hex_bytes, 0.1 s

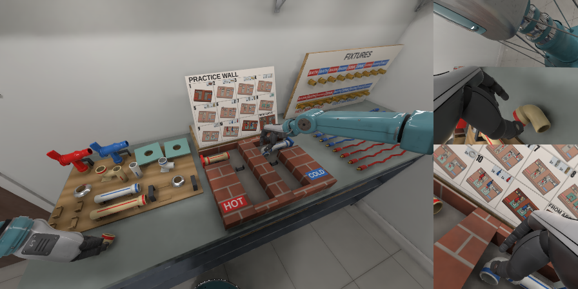R 209 444 470, -20 98 -5, -33 -2 94, 12, tips 15 25 124, 16 59 126, 7 43 74. L -322 446 102, 3 94 34, -98 -4 19, 29, tips 15 -17 124, 15 -77 125, 6 -44 74. Base. Head 0 43. Camera 509, 0 68 73, 100 0 0

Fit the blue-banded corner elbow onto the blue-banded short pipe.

8157FB87680F7F880FE63800800800800800800800800800800800800800800800B3D800800800800800800800800800800800800800800
